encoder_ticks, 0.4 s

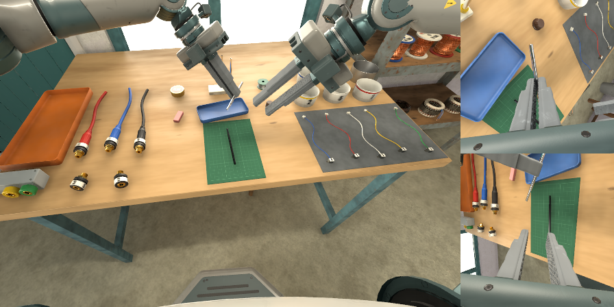R joints 116 55 -107 124 -59 48 66, 498 -107 149, 5 65 -76, -8 -76 -65, 30. L joints 101 22 -99 83 132 -66 28, 617 -47 99, -23 -56 -80, -31 -73 60, 5. Torso joints 535. Camera 130 -6 453, 61 -4 -79, -6 -100 0
3372,2670,836,3462,1377,2596,2799,30,3193,2300,927,2988,3552,1299,2371,5,535

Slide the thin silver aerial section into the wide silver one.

3383,2681,842,3471,1389,2609,2799,30,3242,2179,880,2873,3446,1106,2108,0,534
